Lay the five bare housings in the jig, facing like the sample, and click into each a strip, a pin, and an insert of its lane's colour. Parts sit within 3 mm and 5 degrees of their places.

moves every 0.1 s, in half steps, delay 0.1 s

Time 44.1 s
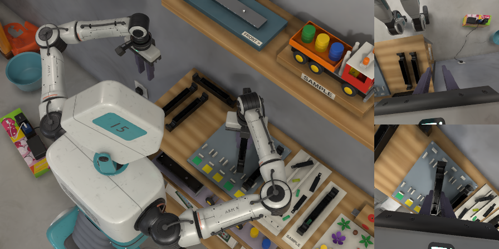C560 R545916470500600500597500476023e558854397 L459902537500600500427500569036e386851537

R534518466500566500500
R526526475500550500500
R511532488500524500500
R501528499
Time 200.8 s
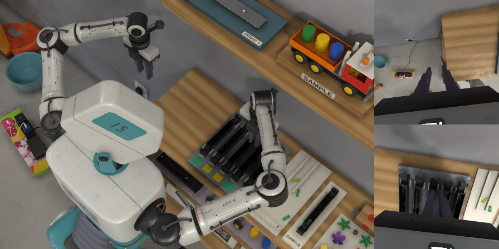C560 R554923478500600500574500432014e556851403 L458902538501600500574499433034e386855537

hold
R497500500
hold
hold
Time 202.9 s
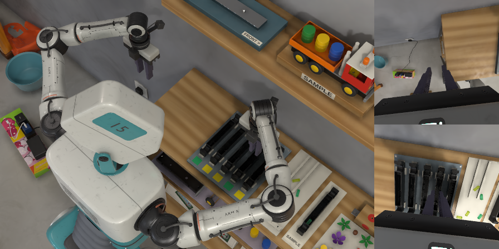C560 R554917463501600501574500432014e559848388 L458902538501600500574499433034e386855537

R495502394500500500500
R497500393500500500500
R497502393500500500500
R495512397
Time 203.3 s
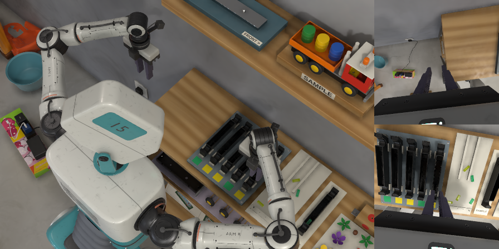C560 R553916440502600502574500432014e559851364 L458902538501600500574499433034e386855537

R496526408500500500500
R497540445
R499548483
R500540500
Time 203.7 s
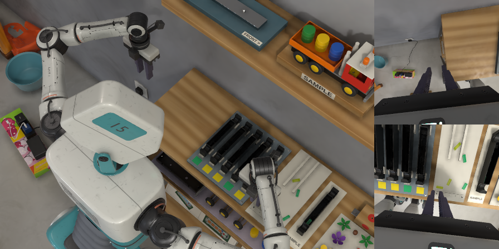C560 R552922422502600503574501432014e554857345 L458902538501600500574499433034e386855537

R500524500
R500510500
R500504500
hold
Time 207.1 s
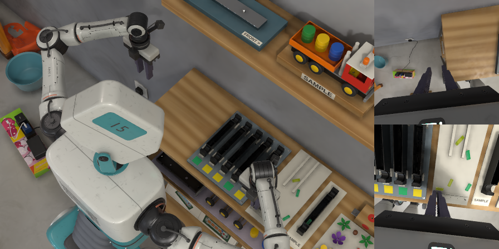C560 R552928422501600502572500431005e555859345 L458902538501600500574499433034e386855537

hold
R500492500e499488499
R500478500e499486501
R500474500500500500508
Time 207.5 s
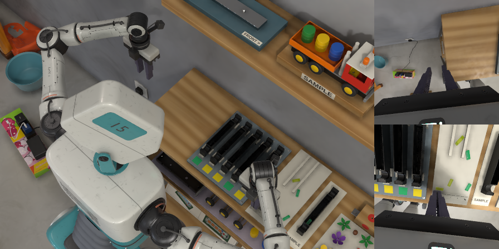C560 R552927422501600502572500431003e555858345 L458902538501600500574500433034e386855537

hold
R500498500
hold
hold
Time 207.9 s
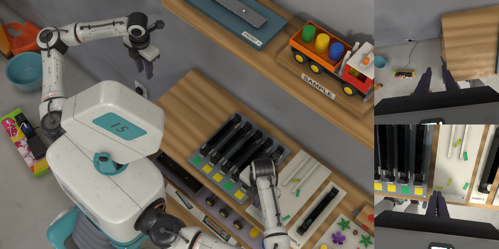C560 R552924422501600502573500431003e554857345 L458902538501600500574499433034e386855537

hold
hold
R500484500
R500468506
R498464534
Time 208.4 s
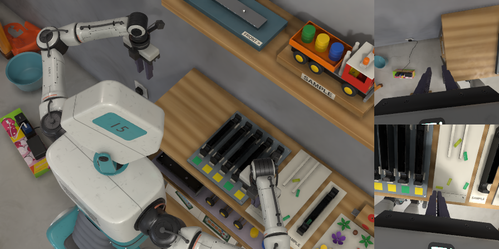C560 R552923422501600502573500431004e554856345 L458902538501600500574499433034e386855537

R495470567
R493484587
R491496594500498500500
R491500594
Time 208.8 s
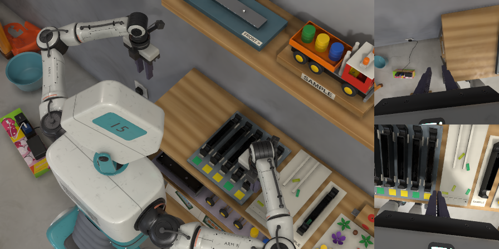C560 R551916434501600501573500431004e558852359 L458902538501600500574500433034e386855537

R492500596e504478597
R492500596501500499500e499482595
R493500595
R493500595
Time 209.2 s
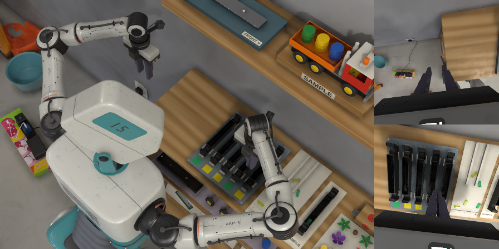C560 R549916456501600500573499432004e560848381 L458902538501600500574500433034e386855537

R493500595501498499500
R493502595
R493502592
R494512582e468506580
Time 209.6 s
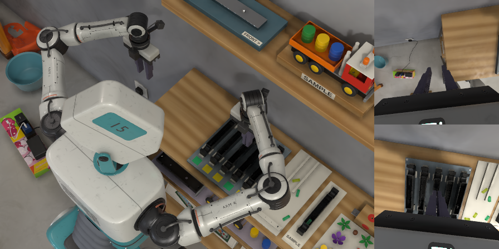C560 R547917477501600500574499432004e555848402 L458902538500600500574500433034e386855537

R495522569e471508563
R498526540
R503524511
R503514500500500500500
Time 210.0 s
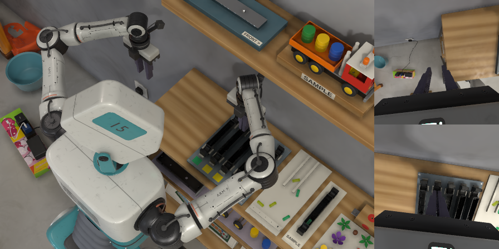C560 R545921492502600500574499432004e549850416 L458902538501600500574500433034e386855537

hold
hold
hold
hold
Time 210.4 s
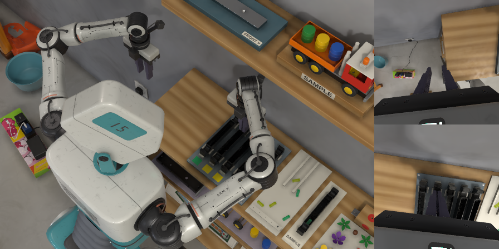C560 R546922492502600500574499432004e549851417 L458902538501600500574499433034e386855537

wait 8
R501496501500504500500
R503494503500506500500
R501498501500504500500
R499504499500502500500
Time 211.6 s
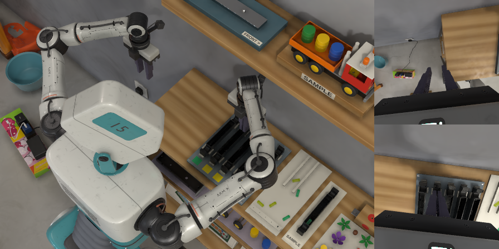C560 R546922492502600500572499431004e549851417 L458902538501600500574499433034e386855537

hold
R499502499
hold
hold
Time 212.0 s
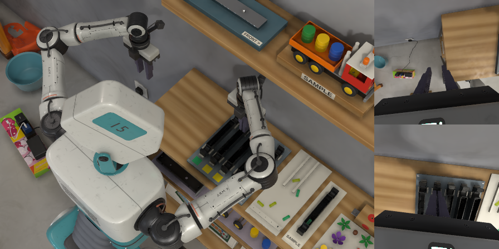C560 R546922492502600500571499430004e549851417 L458902538501600500574499433034e386855537

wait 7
R500500500500508500500
R500500500500516500500
R501500499501518499500
R501500499501516499500
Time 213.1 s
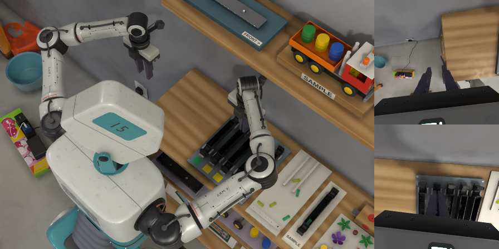C560 R546922492502600500567499426004e549851417 L458902538501600500574499433034e386855537

R500500500500510500500
hold
hold
hold
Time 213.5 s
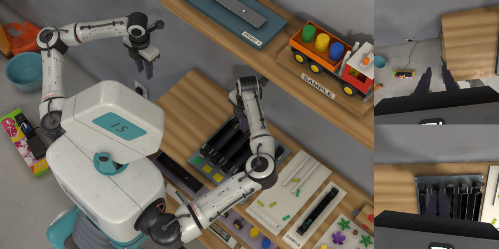C560 R546922491502600500561499421004e549851416 L458902538501600500574499433034e386855537

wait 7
R501500499500508500500
R501500499500518500500
R501500499500520500500
R501500499500518500500
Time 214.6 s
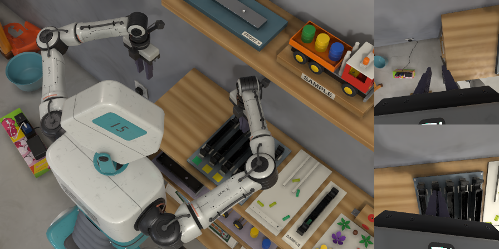C560 R546922491502600500554499416004e550851416 L458902538501600500574499433034e386855537

R501500499500512500500
hold
hold
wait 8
R500500500500506500500
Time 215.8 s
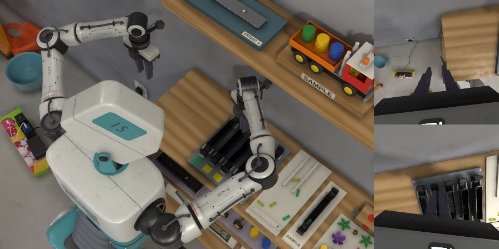C560 R546922491502600500548499412004e550851416 L458902538501600500574499433034e386855537

R500500500500510500500
R500500500500508500500
hold
hold
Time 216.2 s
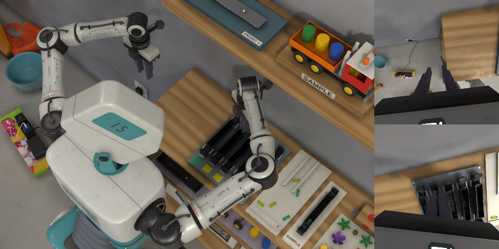C560 R546922491502600500543499410004e550851416 L458902538501600500574499433034e386855537

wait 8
R500500500500500500510
hold
hold
hold
hold
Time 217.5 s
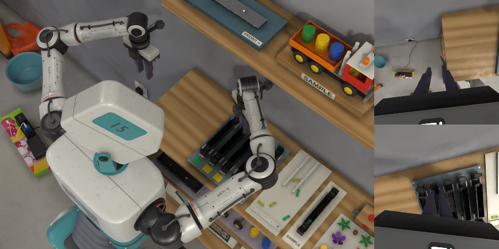C560 R546922491502600500543499410014e550851416 L458902538501600500574499433034e386855537

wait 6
R498500490499478501500e504496490
R497498480500456503500e511496480
R498496479500450503500e512500478
R498496482500456503500e509498481
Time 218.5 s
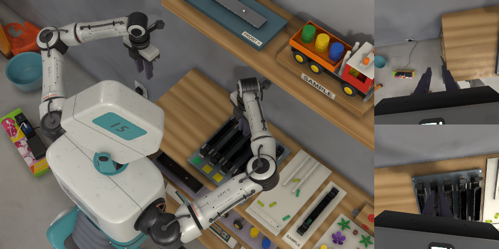C560 R546922489501600500557499418014e551850414 L458902538501600500574499433034e386855537

R498502487499474501500e505500489
R498504496
R500504500
R500504500500500500500
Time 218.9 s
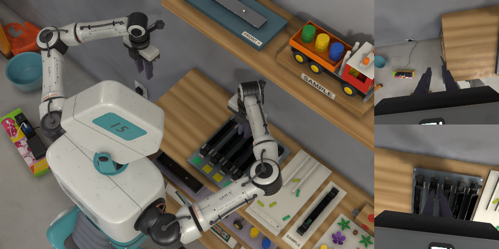C560 R545922486500600500574500432014e552851412 L458902538501600500574499433034e386855537

hold
R500502500
R500504500
hold
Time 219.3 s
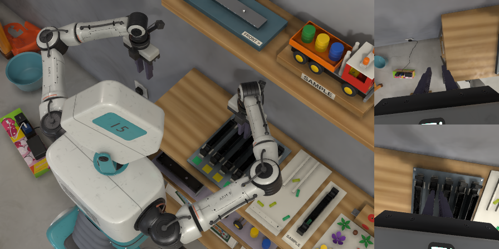C560 R545923486500600500574500433014e552851412 L458902538501600500574499433034e386855537

R500502500
hold
R499502501
hold
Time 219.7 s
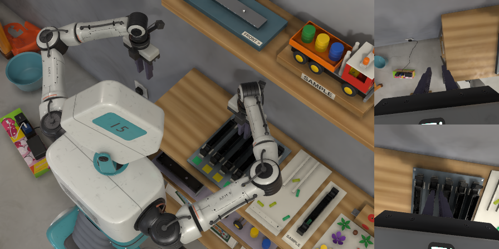C560 R545923486500600500574500432014e552851412 L458902538501600500574499433034e386855537

R499500501
R499500501
R499502501
R499504501
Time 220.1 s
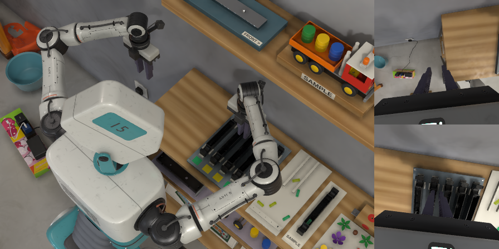C560 R545923487500600500574500432014e552851412 L458902538501600500574499433034e386855537

R500508500
R500510500
R501512499
R500512500
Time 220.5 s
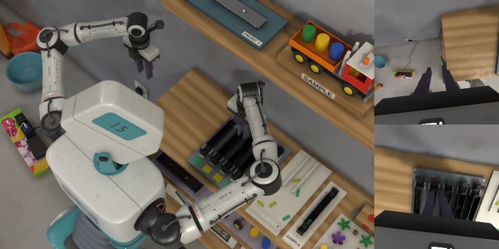C560 R545925487500600500574500432014e552852412 L458902538501600500574499433034e386855537

hold
hold
hold
R500480500
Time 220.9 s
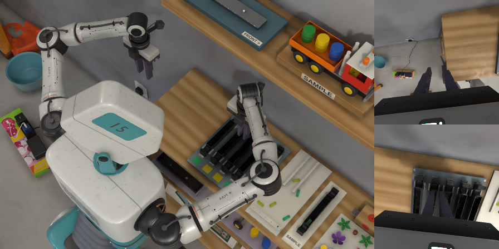C560 R545925487500600500574500432014e552852412 L458902538501600500574499433034e386855537

R503458494
R512454464
R522466430
R528482411e528486411
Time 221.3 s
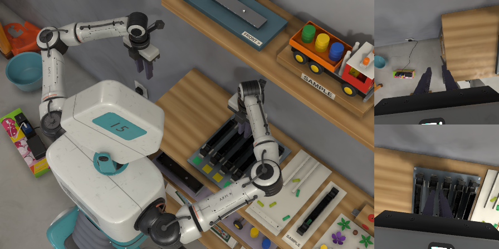C560 R546919483500600500574500432014e553849409 L458902538501600500574499433034e386855537

R527496407500500500500e524490407
R525500406500500500500
R528500406500500500500
R528500406
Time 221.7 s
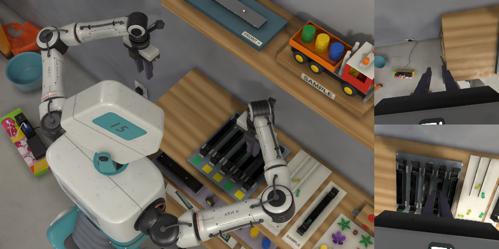C560 R552917463501600501574500432014e559848388 L458902538501600500574499433034e386855537

R528500406
R528500406499500499500
R528500406
R528500406500500500500
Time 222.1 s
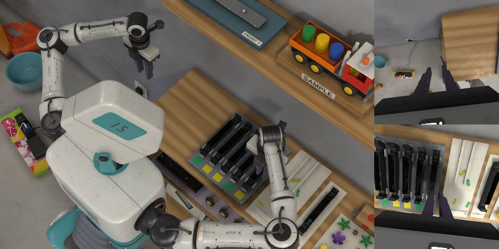C560 R559917442501600502574500432014e560851366 L458902538501600500574499433034e386855537

R528500406
R530500407
R528502409499500499500
R526514412
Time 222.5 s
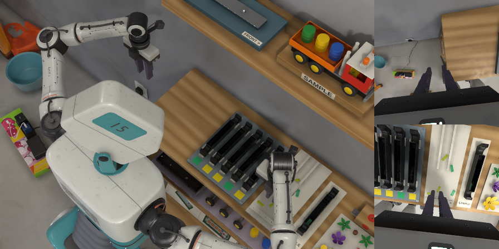C560 R566916421501600502574501432014e554856345 L458902538501600500574499433034e386855537

R523526420
R516540451
R505546486500500500500
R500538500
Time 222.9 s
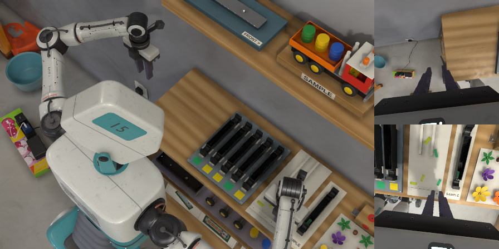C560 R570922405502600502574500432014e547862332 L458902538501600500574499433034e386855537

R500524500
R500512500
hold
hold
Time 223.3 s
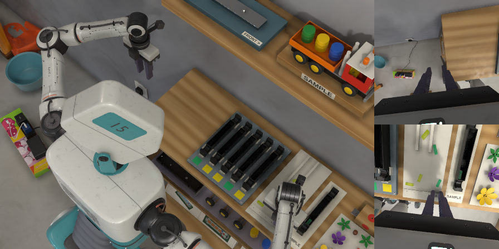C560 R570928405502600502574500432014e547863331 L458902538501600500574499433034e386855537

hold
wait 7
R500500500503506497500
R501500501504508496500
R501500501503506497500
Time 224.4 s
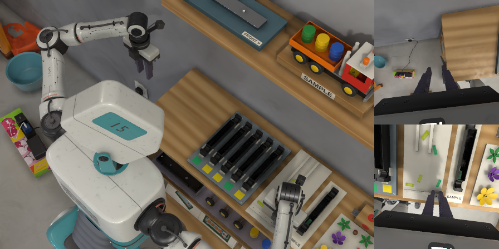C560 R571928405503600503572500431014e546863331 L458902538501600500574499433034e386855537

hold
R500500500
hold
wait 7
R500498500500502500500
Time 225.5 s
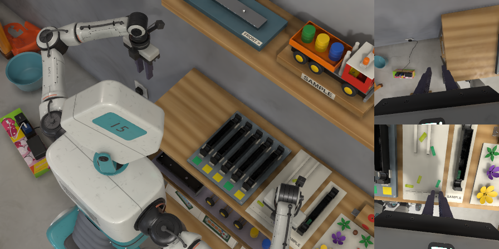C560 R571928405504600504571500429014e546863330 L458902538501600500574499433034e386855537

R500496500500504500500
R500498500
R500504500
hold
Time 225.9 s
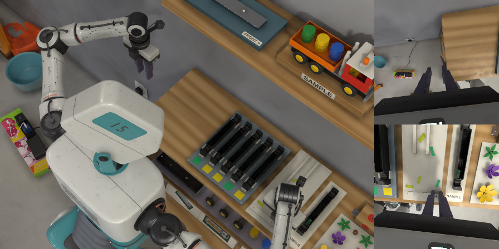C560 R571928405504600504569500428014e546863330 L458902538501600500574499433034e386855537

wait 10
R500500500500500500497
hold
hold
hold
R500500500500500500497
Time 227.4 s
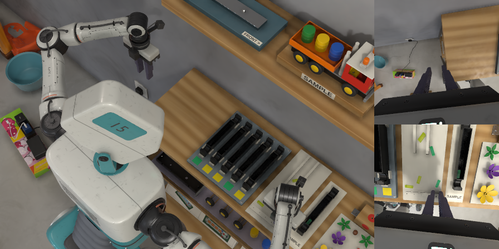C560 R571928405504600504569500428011e546863330 L458902538501600500574499433034e386855537

hold
R500500500500500500497
hold
R500492500
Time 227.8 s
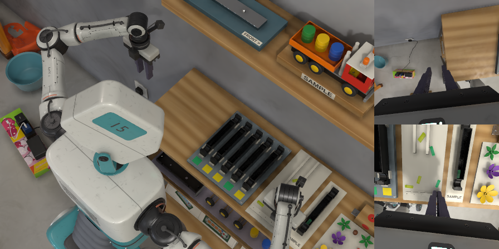C560 R571928405504600504569500428003e546863330 L458902538501600500574499433034e386855537

R500476500
R500474500
R501488501500500500508
R500498500
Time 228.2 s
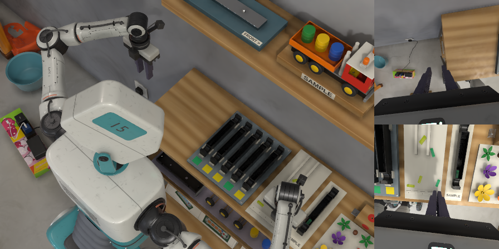C560 R571924405504600504569500428003e546863330 L458902538501600500574499433034e386855537

hold
hold
hold
hold
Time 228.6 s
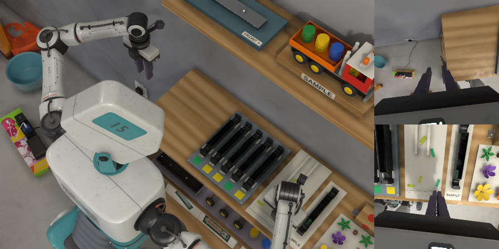C560 R571924405504600504569500428004e546863330 L458902538501600500574499433034e386855537

hold
R500484500
R499468507
R487466537e521478531 Le499500499
R477472569499498499500
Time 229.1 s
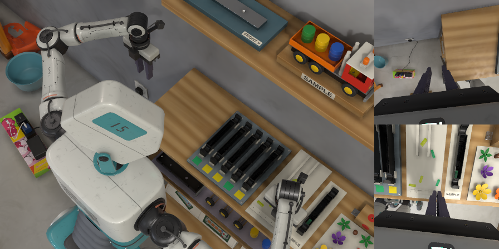C560 R571920405504600504569500428004e546862331 L458902538501600500574499433034e386855537

R470482590
R466496597
R466500597501498501500
R465500599
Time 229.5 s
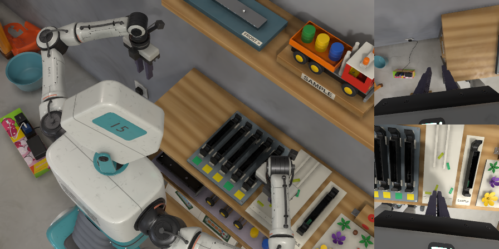C560 R564917424505600503570499429004e555855347 L458902538500600500574500433034e386855537

R465500599500498500500
R466500600e514474599
R466500600501498499500
R468500599
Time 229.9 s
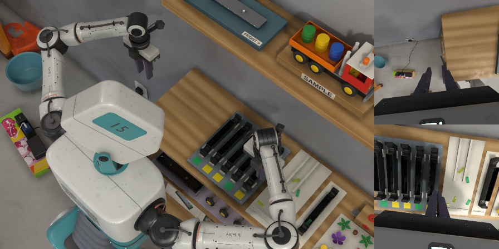C560 R556917446504600502571499430004e560850369 L458902538500600500574500433034e386855537

R466500597501498499500
R466500597
R465500599500498500500e478492600
R466500600e470492596
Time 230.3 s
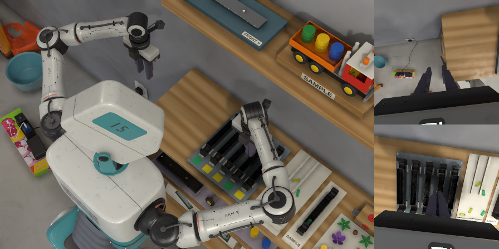C560 R548917468505600502572498430004e558848392 L458902538500600500574500433034e386855537

R468498599501498499500
R466502597
R470512587501498499500
R477522571
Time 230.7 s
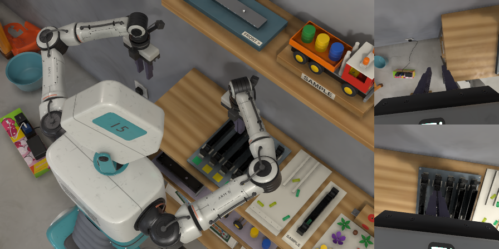C560 R540917490505600502573497431004e550848415 L458902538500600500574500433034e386855537

R487526540503498500500
R499522513
R503514500
hold
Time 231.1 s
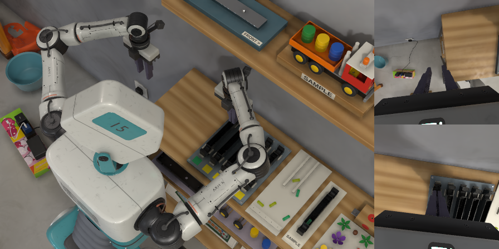C560 R537922500505600502574498432004e544851424 L458902538501600500574500433034e386855537

hold
hold
hold
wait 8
R499498501500506500500
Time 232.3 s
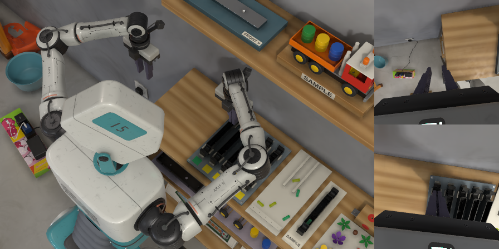C560 R537922500505600503574498432004e545852424 L458902538501600500574499433034e386855537

R500498503499510501500
R500498503499506501500
hold
hold
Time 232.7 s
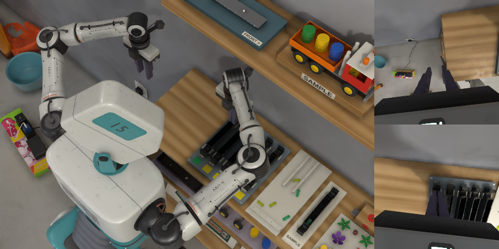C560 R537922500505600502570498429004e544852424 L458902538501600500574499433034e386855537

hold
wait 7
R497502497501498499500
R496502496503494497500
R500500500e501492496
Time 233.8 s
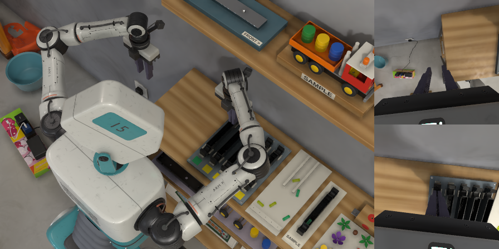C560 R536922500505600503571498430004e544852424 L458902538501600500574499433034e386855537

hold
R501500501
hold
hold
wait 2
